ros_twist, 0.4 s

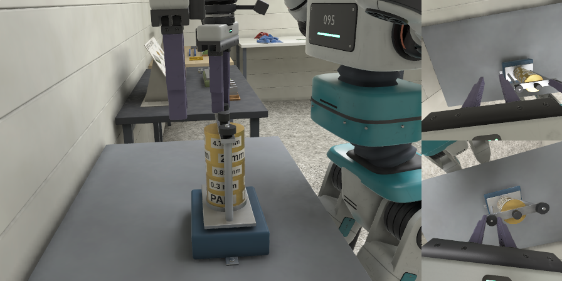R 414 45 263, 0 0 -100, 53 84 0, 30. L 535 270 326, 0 0 -100, -18 -98 0, 44. Base. Camera 611 837 473, -20 -92 -34, -97 23 -4

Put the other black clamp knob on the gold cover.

right_twist: {linear: {x: 0.002, y: 0.001, z: 0.000}, angular: {x: 0.00, y: 0.00, z: -1.94}}
right_gripper: {position: 0.020}
left_twist: {linear: {x: 0.000, y: 0.000, z: 0.000}, angular: {x: 0.00, y: 0.00, z: 0.00}}
left_gripper: {position: 0.044}
cmd_vel: {linear: {x: 0.000, y: 0.000}, angular: {z: 0.000}}
